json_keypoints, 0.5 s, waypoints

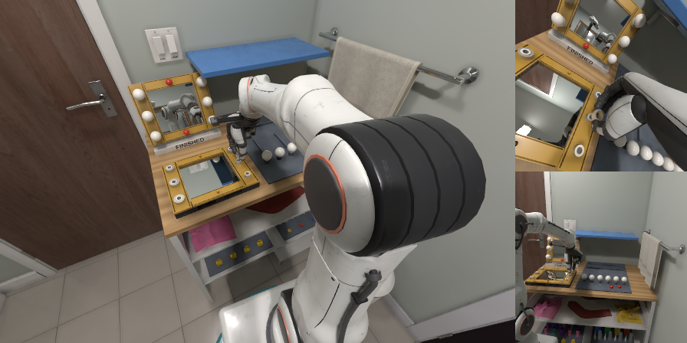R 607 -11 86, -7 -1 -100, 100 5 -7, 27, tips 21 43 176, 33 89 177, 9 91 178, -14 61 81, -31 59 74. Base. Head -20 45. Camera 18 129 584, 67 -24 -71, -34 -94 0
{"arm": {"points": [615.2, -9.9, 205.9, 584.1, -11.8, 87.7, 630.5, -9.2, 84.7], "thumb": [21.1, 42.5, 176.4], "index": [33.1, 89.4, 177.4], "middle": [8.7, 91.3, 178.0], "ring": [-14.0, 60.7, 81.3], "little": [-30.7, 59.0, 73.6]}, "base": [0.0, 0.0, 0.000], "head": [-0.342, 0.784]}

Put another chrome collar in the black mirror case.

{"arm": {"points": [629.7, 0.7, 191.0, 592.2, -1.3, 75.9, 622.7, 0.3, 70.1], "thumb": [21.1, 47.6, 175.5], "index": [33.2, 87.7, 176.6], "middle": [8.7, 87.2, 176.7], "ring": [-14.1, 60.7, 81.2], "little": [-30.5, 58.8, 73.1]}, "base": [0.1, 0.0, 0.000], "head": [-0.341, 0.784]}
